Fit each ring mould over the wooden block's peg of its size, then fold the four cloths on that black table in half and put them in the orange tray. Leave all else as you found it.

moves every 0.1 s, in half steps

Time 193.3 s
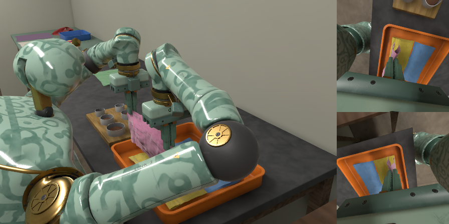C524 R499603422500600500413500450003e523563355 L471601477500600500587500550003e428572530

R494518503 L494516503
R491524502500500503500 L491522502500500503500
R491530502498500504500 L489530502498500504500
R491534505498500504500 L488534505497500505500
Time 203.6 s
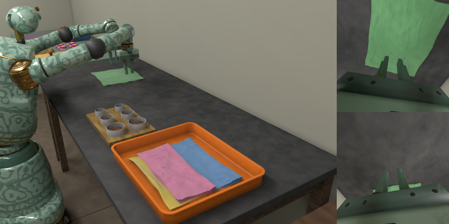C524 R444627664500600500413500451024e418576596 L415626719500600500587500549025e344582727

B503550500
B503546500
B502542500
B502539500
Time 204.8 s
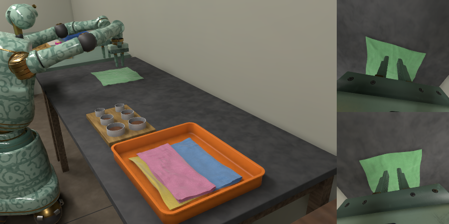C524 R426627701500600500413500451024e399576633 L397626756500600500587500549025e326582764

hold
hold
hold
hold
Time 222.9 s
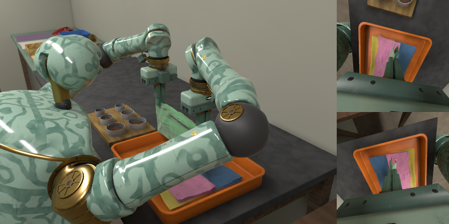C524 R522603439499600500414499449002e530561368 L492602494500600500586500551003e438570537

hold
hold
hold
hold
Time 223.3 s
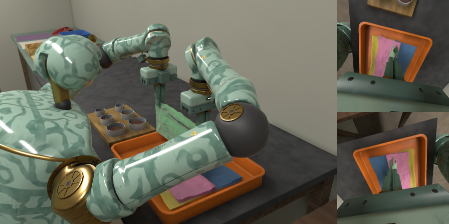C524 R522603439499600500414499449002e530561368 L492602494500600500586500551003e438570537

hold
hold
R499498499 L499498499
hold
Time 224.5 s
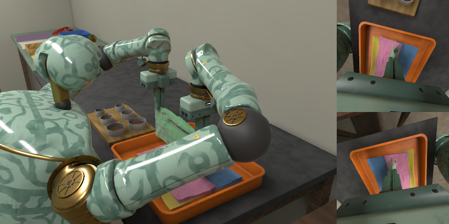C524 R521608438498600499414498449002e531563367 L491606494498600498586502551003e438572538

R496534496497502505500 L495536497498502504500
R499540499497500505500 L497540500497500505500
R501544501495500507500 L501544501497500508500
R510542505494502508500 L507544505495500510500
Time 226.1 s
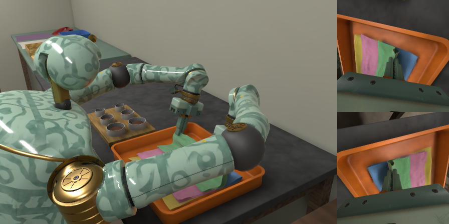C524 R538638448471594484418467453002e535580386 L508637503471594483582533547003e453587531

R525520516495500507500 L525520513497500505500
R522516513497500505500 L525516513497500505500
R522516513498500504500 L523514511497500505500
R519514512497500505500 L521514511498500504500
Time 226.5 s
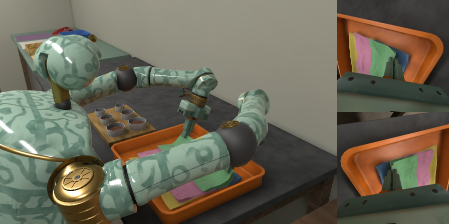C524 R544642451467592481420462454002e534583394 L514640506467592481580538546003e459588524

R518512511497500505500 L518512511498500504500
R515508511 L516510509
R512508508500500503500 L514508506499500501500
R511508506 L512506505499500501500
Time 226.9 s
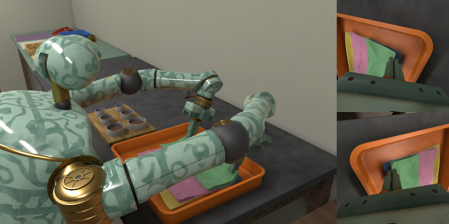C524 R547644453464591480421459455002e531586400 L517643509465591479579541545003e464590519

R510506505499500501500 L510506505500500503500
R507502505499500501500 L508504503
R505502503 L505502503499500501500
hold
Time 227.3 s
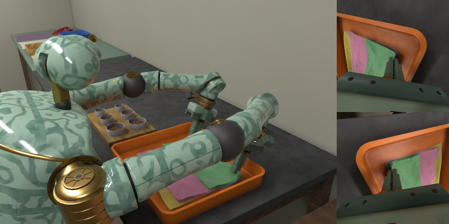C524 R549645454464591479421458455002e530587405 L519644510463591479578542545003e467591514

hold
hold
R499498499500500500522 L499498499500500500521
hold
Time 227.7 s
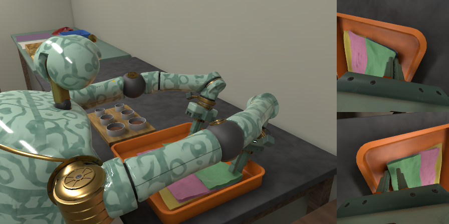C524 R549645454464591479421458455024e530587405 L519644509463591479578542545018e467591513

hold
hold
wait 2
R501494501 L501494501501500499500
R503488503501500499500 L503488503502500496500
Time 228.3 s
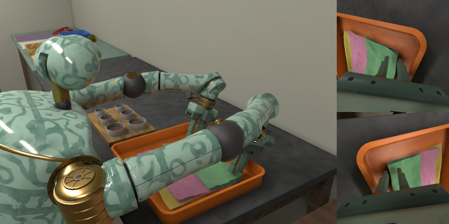C524 R549645454464591479421458455024e529587405 L519644510464591479579542545024e467591513

R504480504502500496500 L505480503503500495500
R505472503503500495500 L505472503503500495500
R507466502506500492500 L505466503505500493500
R504460502506500489500 L505460503505500490500
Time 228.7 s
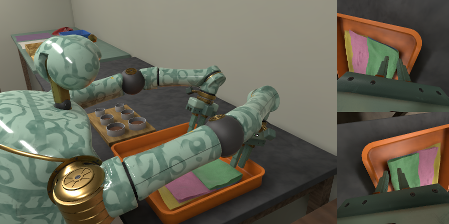C524 R550641455466592481420462454024e529584404 L520639510467592481580538546024e466587514

R499452499506500486500 L497454500508500488500
R490448495508500485500 L489448497509500486500
R484446491509500484500 L482444492509500484500
R480446486509500484500 L479444489509500484500e458476543
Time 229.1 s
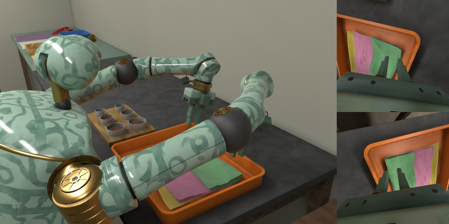C524 R549629454478597487416475452024e531575395 L519627510478597487584525548024e459580522

R481450488508500485500 L479452489508500485500
R484458491506500489500 L484462491506500489500
R488472492505500493500 L488472495505500493500
R492482494503500495500 L490480495503500495500
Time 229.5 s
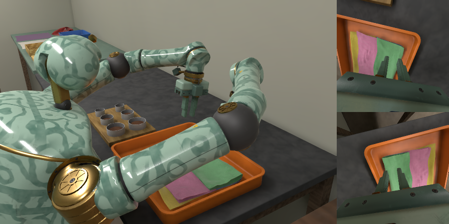C524 R545620452487599492414485451024e532570387 L516619508487599493586515549024e453576528

L495490497
R497496500
hold
hold
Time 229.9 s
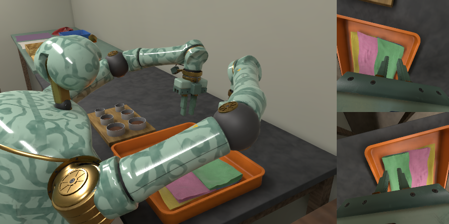C524 R545619452488599493414486451024e532569386 L515618507488599493586514549024e452575528

R493494495500500500540 L495494497500500500540
R489490494501500499540 L489490494501500499540
R484484491501500499540 L484482491501500499540
R477478486500500497536 L478478487500500497538
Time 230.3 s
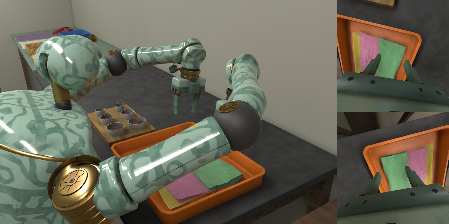C524 R544618451489599494414487451067e532568384 L514616507489599494586513550064e451574529

R471472483502500496500 L471472483502500496500
R466466480503500495500 L464466481504500496500
R459460475503500495500 L457460476503502495500
R453456472503500495500 L453456475503502495500
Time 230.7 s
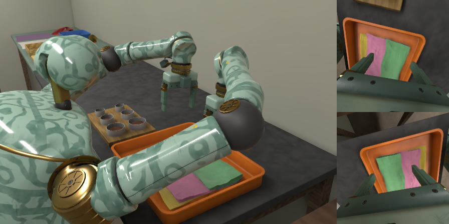C524 R537611447492600495413491451100e531564377 L507610503492600496586509550100e445571532

R451454472503500495500 L453454475503500495500
R453456472503500495500 L452454473503500495500
R459460475503500495500 L457460476504500496500
R464464478502500496500 L464466481503500497500
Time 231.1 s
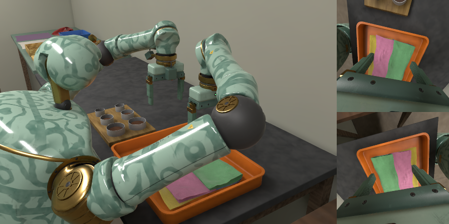C524 R526601441497600499413497451100e529559370 L496599497497600499587503549100e439566534

R470472481500500497500 L471470483502500496500
R475478487501500499500 L477476486
R482484492501500499500 L482484489
R489490494501500499500 L488490492501500499500
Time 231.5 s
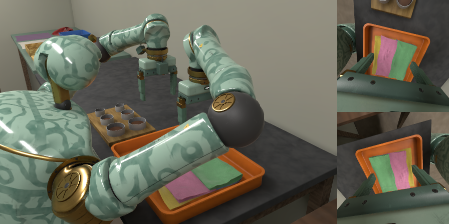C524 R520596438499600500413499451100e527556367 L491594493499600499587501549100e436563535

R493494495 L495494497
L497496500500500500500
hold
hold
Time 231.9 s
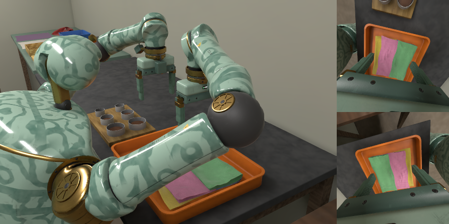C524 R520595437499600500413500450100e527556367 L490593493500600500587500549100e436563535

hold
hold
hold
hold
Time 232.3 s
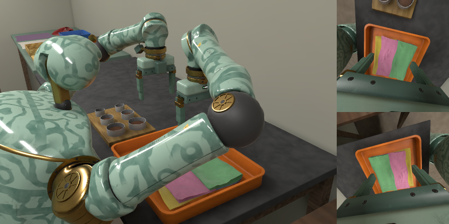C524 R520595437499600500413500450100e527556367 L490593493500600500587500549100e436563535

hold
hold
hold
hold
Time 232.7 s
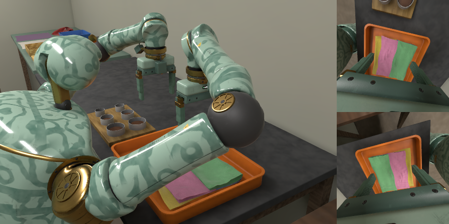C524 R520595437499600500413500450100e527556367 L490593493500600500587500549100e436563535

done
